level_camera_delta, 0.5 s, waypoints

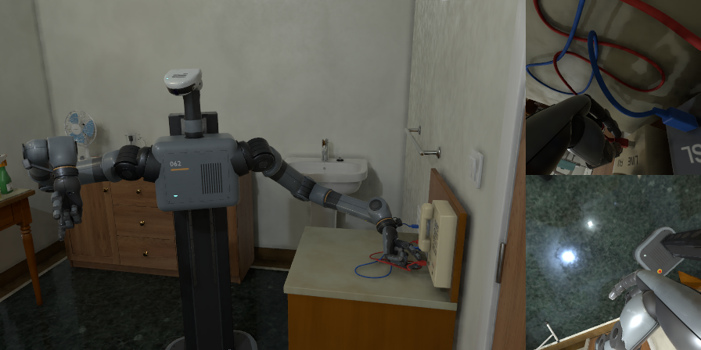R -541 388 997, 26 45 -85, -7 89 45, 41, tips 17 7 124, 27 85 125, 6 44 75, -13 40 67. L 462 597 1149, 60 7 -80, 48 -83 29, 0, tips 14 -36 122, 24 -56 124, 6 -45 63, -14 -43 56. Base. Camera 661, -1 26 97, 100 3 0

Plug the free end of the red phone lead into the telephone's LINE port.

R500500500500500500499t500501500i500499500m500500500r500499500 L504501503497513501500t506476491i498523489m500500500r500500500 B500500500
